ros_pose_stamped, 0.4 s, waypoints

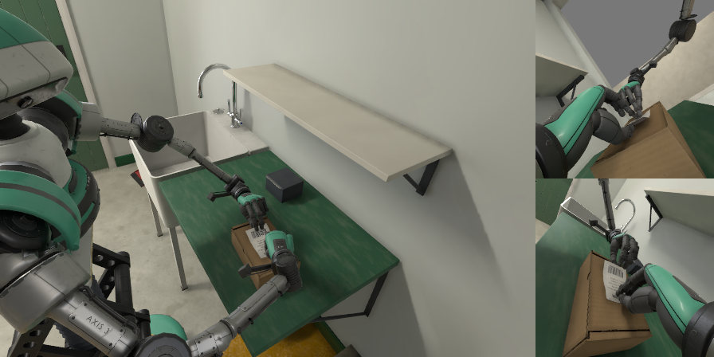R 519 -104 87, 13 41 -90, 26 86 43, 0, tips 16 47 122, 24 52 126, 5 51 125, -10 43 56, -22 42 51. L 513 -12 103, 7 -84 -53, -3 53 -85, 23, tips 15 -26 124, 24 -64 126, 6 -64 125, -10 -39 63, -21 -39 58. Base. Camera 235 -643 807, 35 73 -59, 91 -41 5
right_pose: {position: {x: 0.5191, y: -0.1039, z: 0.0869}, orientation: {x: 0.145, y: 0.964, z: 0.220, w: 0.037}}
right_gripper: {position: 0.0000}
right_thumb: {thumb_x: 0.0157, thumb_y: 0.0467, thumb_z: 0.1223}
right_index: {index_x: 0.0245, index_y: 0.0520, index_z: 0.1260}
right_middle: {middle_x: 0.0055, middle_y: 0.0507, middle_z: 0.1255}
right_ring: {ring_x: -0.0101, ring_y: 0.0430, ring_z: 0.0561}
right_little: {little_x: -0.0221, little_y: 0.0417, little_z: 0.0510}
left_pose: {position: {x: 0.5127, y: -0.0118, z: 0.1026}, orientation: {x: -0.029, y: 0.875, z: -0.482, w: 0.024}}
left_gripper: {position: 0.0233}
left_thumb: {thumb_x: 0.0146, thumb_y: -0.0259, thumb_z: 0.1242}
left_index: {index_x: 0.0240, index_y: -0.0642, index_z: 0.1256}
left_middle: {middle_x: 0.0064, middle_y: -0.0643, middle_z: 0.1251}
left_ring: {ring_x: -0.0096, ring_y: -0.0390, ring_z: 0.0630}
left_little: {little_x: -0.0212, little_y: -0.0391, little_z: 0.0579}
base: {forward: 0.0000, left: 0.0000, turn_left: 0.000}

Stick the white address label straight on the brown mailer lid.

right_pose: {position: {x: 0.5182, y: -0.1035, z: 0.0790}, orientation: {x: 0.146, y: 0.965, z: 0.215, w: 0.033}}
right_gripper: {position: 0.0001}
right_thumb: {thumb_x: 0.0164, thumb_y: 0.0506, thumb_z: 0.1210}
right_index: {index_x: 0.0225, index_y: 0.0456, index_z: 0.1236}
right_middle: {middle_x: 0.0053, middle_y: 0.0452, middle_z: 0.1231}
right_ring: {ring_x: -0.0106, ring_y: 0.0426, ring_z: 0.0565}
right_little: {little_x: -0.0218, little_y: 0.0417, little_z: 0.0509}
left_pose: {position: {x: 0.5128, y: 0.0177, z: 0.1054}, orientation: {x: -0.030, y: 0.876, z: -0.481, w: 0.023}}
left_gripper: {position: 0.0281}
left_thumb: {thumb_x: 0.0160, thumb_y: -0.0218, thumb_z: 0.1249}
left_middle: {middle_x: 0.0065, middle_y: -0.0642, middle_z: 0.1251}
left_ring: {ring_x: -0.0096, ring_y: -0.0390, ring_z: 0.0650}
left_little: {little_x: -0.0209, little_y: -0.0392, little_z: 0.0588}
base: {forward: 0.0001, left: 0.0001, turn_left: 0.000}
